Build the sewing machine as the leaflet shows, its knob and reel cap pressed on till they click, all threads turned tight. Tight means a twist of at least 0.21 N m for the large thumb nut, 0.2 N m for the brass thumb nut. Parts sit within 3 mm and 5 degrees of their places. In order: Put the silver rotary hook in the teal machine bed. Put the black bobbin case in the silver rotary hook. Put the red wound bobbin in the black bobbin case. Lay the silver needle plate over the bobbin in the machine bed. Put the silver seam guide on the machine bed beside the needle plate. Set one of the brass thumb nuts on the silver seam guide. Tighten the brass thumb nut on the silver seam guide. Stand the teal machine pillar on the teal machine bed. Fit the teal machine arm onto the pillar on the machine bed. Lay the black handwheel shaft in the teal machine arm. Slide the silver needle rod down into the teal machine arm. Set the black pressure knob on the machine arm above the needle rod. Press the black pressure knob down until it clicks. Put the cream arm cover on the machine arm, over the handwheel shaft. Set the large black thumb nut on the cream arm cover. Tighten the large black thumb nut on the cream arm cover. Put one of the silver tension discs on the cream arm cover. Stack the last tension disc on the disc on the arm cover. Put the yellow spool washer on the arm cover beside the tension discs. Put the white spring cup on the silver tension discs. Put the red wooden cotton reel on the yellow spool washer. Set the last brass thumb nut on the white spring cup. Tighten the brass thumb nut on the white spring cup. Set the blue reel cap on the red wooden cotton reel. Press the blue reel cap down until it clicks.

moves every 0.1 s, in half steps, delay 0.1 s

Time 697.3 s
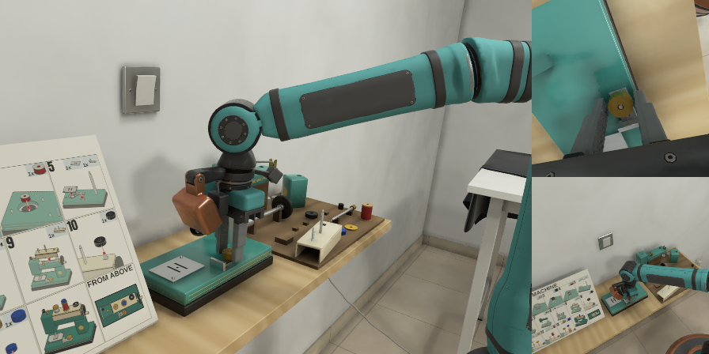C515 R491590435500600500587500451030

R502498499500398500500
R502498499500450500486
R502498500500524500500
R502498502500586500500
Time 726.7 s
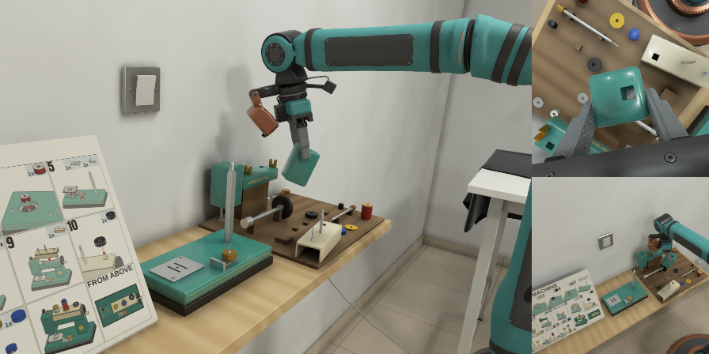C515 R525555502525597503514500401054

R489472464500550502500
R488472465500550502500
R488472464500548500500
R487474465500548498500
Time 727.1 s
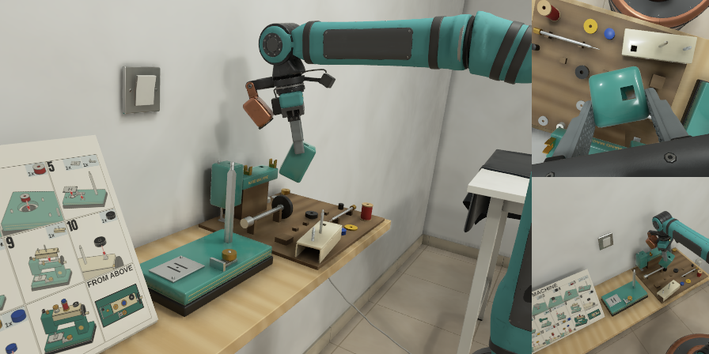C515 R523552497524597497489500401054

R487474466500548498500
R488474466500550498500
R490474465499550498500
R489472466499550496500
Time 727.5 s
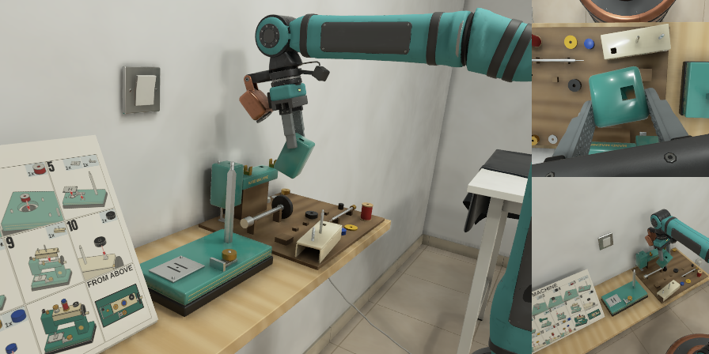C515 R521548492524597490462500408054

R489472466498548496500
R488472466495548496500
R487474465495548496500
R487474465494550495500
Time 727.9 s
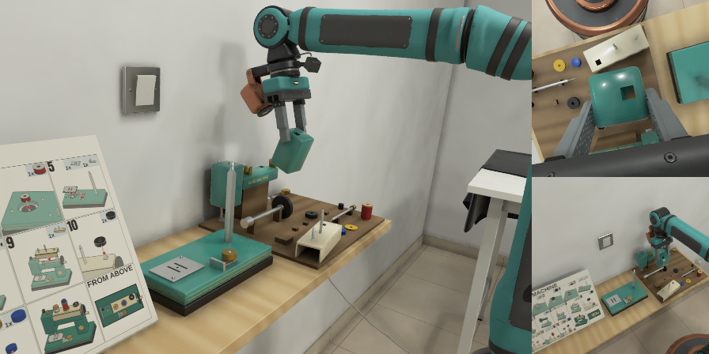C515 R519544486522596483438500422054

R487474466495550494500
R486472466494548494500
R488472465494548495500
R487474465491548496500
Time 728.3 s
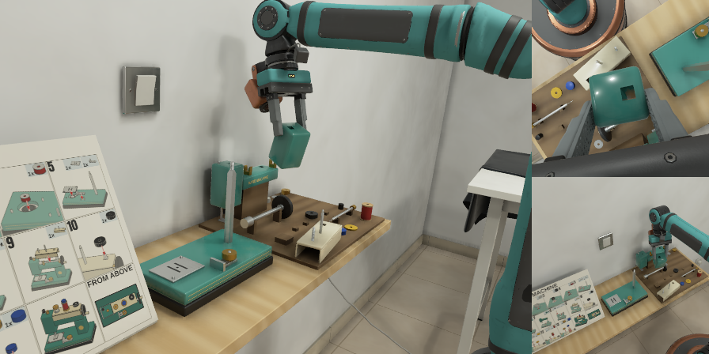C515 R516540480518595473417500445054

R486474467491546496500
R490480476494532499500
R495488487496518498500
hold
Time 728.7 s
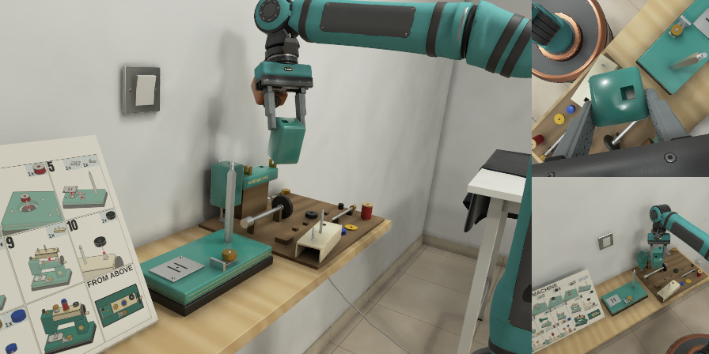C515 R514537476513593466407500462054

hold
R502496501
hold
hold
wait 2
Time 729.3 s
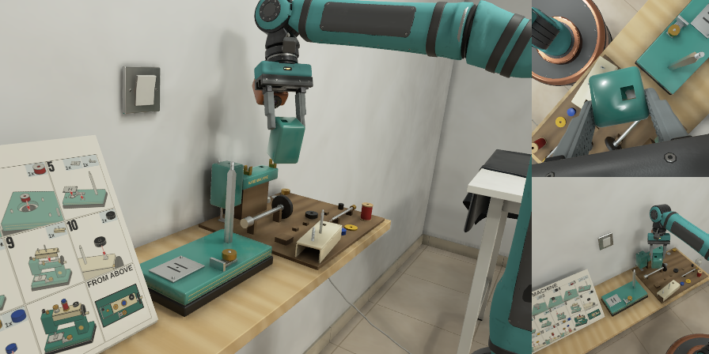C515 R514537476513593466407500464054

hold
R497488490498516499500
R491480479494530498500
R486476469490542498500
R483474467488546498500
R481476467488548499500
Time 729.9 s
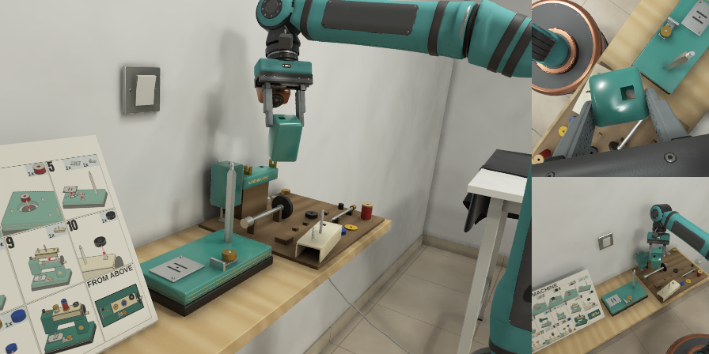C515 R512536473509592462403500476054

R479476468488548500500
R477476467488548501500
R475478469486548501500
R475478469486548500500
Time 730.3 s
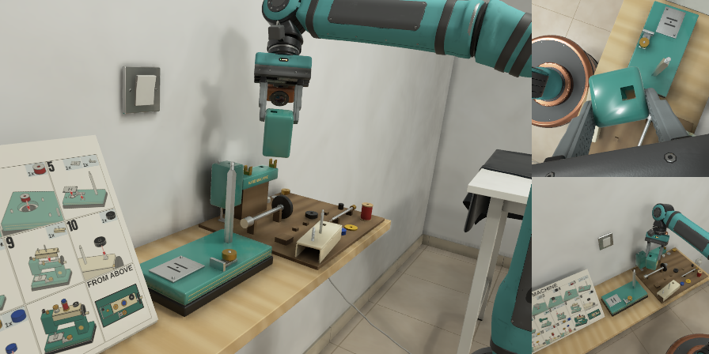C515 R508532467496589454400499507054

R473480471486548501500
R470480469487548504500
R466480469487546505500
R458482467487544506500
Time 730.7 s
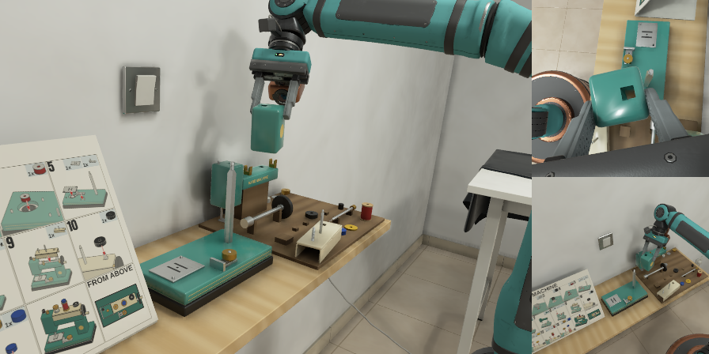C515 R503529462482585450406500533054

R451486468489542504500
R448492469493532503500
R452496474495522503500
R466498483
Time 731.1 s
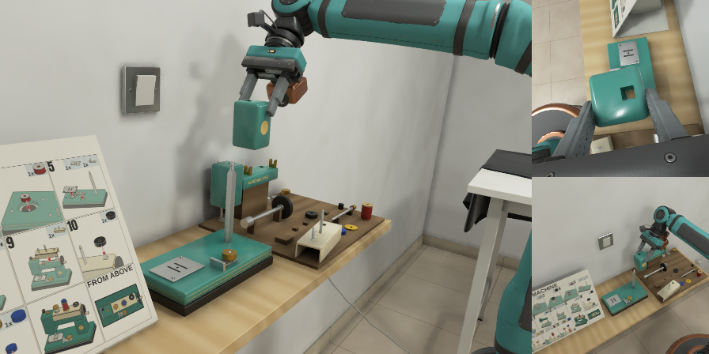C515 R495528457470582451415500553054

hold
hold
hold
hold
